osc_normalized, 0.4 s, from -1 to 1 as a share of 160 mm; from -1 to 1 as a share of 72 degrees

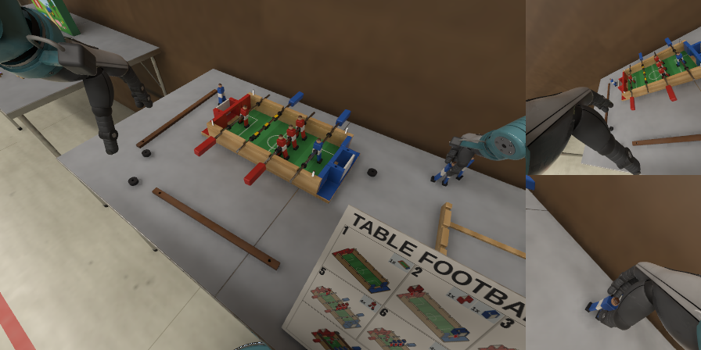R 631 -476 70, 0 0 -100, 91 -41 0, 34, tips 15 22 124, 21 71 125, 4 72 126. L 448 244 319, -3 0 -100, -100 0 3, 96, tips 15 12 123, 21 -106 124, 4 -106 125. Base. Camera 160 6 557, 63 5 -77, 8 -100 0

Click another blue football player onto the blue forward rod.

[0.000, 0.000, 0.000, 0.000, 0.000, 0.000, 0.63, 0.000, 0.053, 0.003, 0.000, -0.055, 0.000, 0.000, -0.066, 0.001, 0.000, 0.000, 0.000, 0.000, 0.000, 0.000, -1.00, 0.000, 0.000, 0.000, 0.000, 0.000, 0.000, 0.000, 0.000, 0.000, 0.000, 0.000, 0.000]
